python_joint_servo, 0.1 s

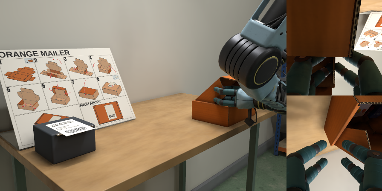R joints -24 30 2 125 50 -51 -90, 430 -204 895, 61 47 -64, -29 88 38, 25, tips 18 -20 131, 19 21 131, -19 21 131, -19 -21 131. L joints 30 23 -103 96 -62 -92 22, 414 39 886, 100 -1 -2, 1 100 -3, 0, tips 19 6 130, 19 -6 131, -19 -6 130, -19 7 130. Torso joints 765. Base. Camera -28 841 1057, 70 -69 -19, -70 -71 -1
right.servo_j([-0.427, 0.530, 0.030, 2.173, 0.880, -0.889, -1.565])
right.gripper.move(0.025)
right.move_thumb(0.018, -0.020, 0.131)
right.move_index(0.019, 0.021, 0.131)
right.move_middle(-0.019, 0.021, 0.131)
right.move_ring(-0.019, -0.021, 0.131)
left.servo_j([0.526, 0.399, -1.799, 1.674, -1.076, -1.610, 0.391])
left.gripper.move(0.000)
left.move_thumb(0.019, 0.006, 0.130)
left.move_index(0.019, -0.006, 0.131)
left.move_middle(-0.019, -0.006, 0.130)
left.move_ring(-0.019, 0.007, 0.130)
torso.move(0.765)
base.move(0.000, 0.000, 0.000)

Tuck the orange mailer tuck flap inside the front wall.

right.servo_j([-0.033, 0.539, -0.145, 2.179, 0.628, -1.429, -1.177])
left.servo_j([0.525, 0.399, -1.800, 1.671, -1.076, -1.608, 0.396])
left.move_thumb(0.019, -0.022, 0.110)
left.move_index(0.019, 0.034, 0.096)
left.move_middle(-0.019, 0.033, 0.098)
left.move_ring(-0.019, -0.031, 0.099)
torso.move(0.766)
